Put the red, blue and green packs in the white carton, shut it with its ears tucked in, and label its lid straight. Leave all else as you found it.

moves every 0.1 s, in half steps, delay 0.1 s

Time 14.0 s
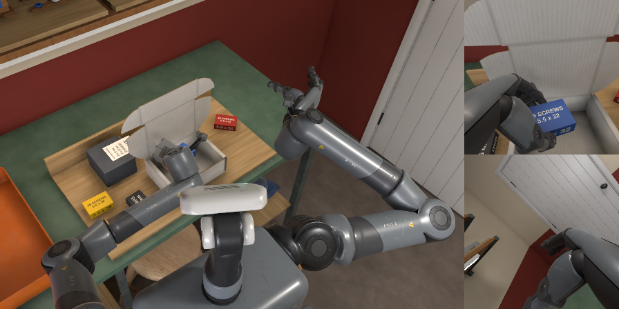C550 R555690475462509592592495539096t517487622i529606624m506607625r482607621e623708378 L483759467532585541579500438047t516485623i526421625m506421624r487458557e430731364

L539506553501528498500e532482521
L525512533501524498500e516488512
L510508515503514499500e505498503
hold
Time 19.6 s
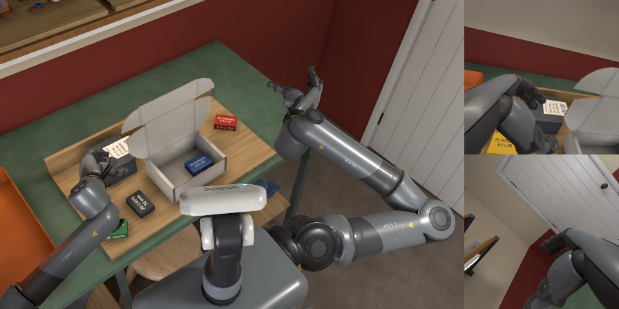C550 R555690475461509592592495539096t517487622i529606624m506607625r482607621e623709378 L435741439544565562581500442059t516491623i527416625m506415625r487460567e395735316

hold
hold
hold
Rr500499500
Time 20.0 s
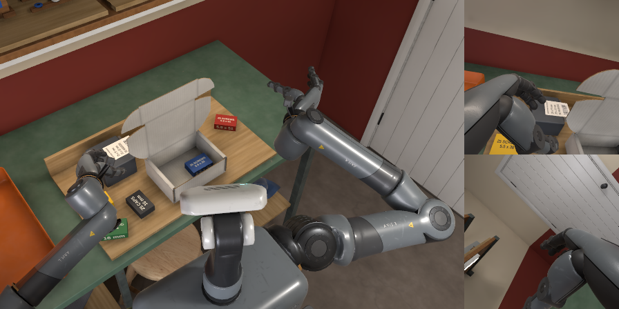C550 R555690475461509592592495539096t517487622i529606624m506607625r482607621e623708378 L435741439545565562581500442059t516491623i527416625m506415625r487460567e395735316

Rr502480501
Rr504448488
Rr505437458
Rr503457448
Rr501484460
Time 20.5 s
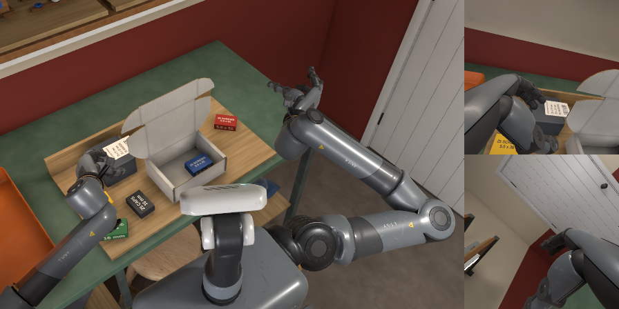C550 R555690475461509592592495539096t517487622i529606624m506607625r487545596e623708378 L435741439544565562581500442059t516491623i527416625m506415625r487460567e395735316

Rr500499483
Rr500500494
hold
R497502501499498502500
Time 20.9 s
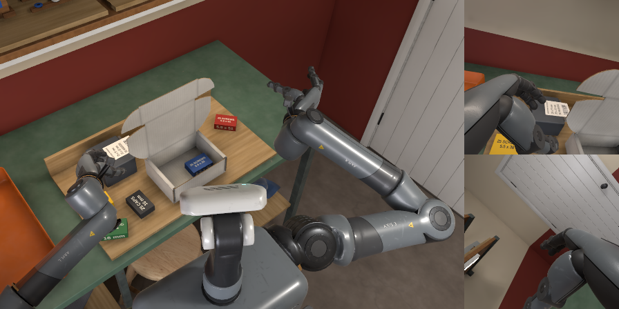C550 R555690475461509592592495539096t517487622i529606624m506607625r487540567e623708378 L435741439545565562581500442059t516491623i527416625m506415625r487460567e395735316

R493506500497496505500
R487512502494492510500
R479518504491488516500
R469522505488484521500
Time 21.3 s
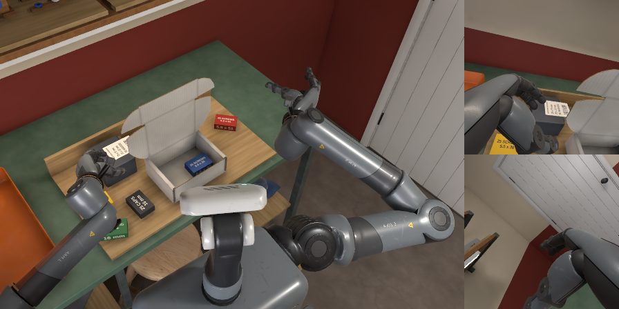C550 R553692475457509590590502543096t517487622i529606623m506607625r487540567e623710378 L435741439545565562581500442059t516491623i527416625m506415625r487460567e395735316

R461524503486480529500
R453526501484476535500e498512503
R446524497480472542500e495510504
R438522492476470549500e496514507
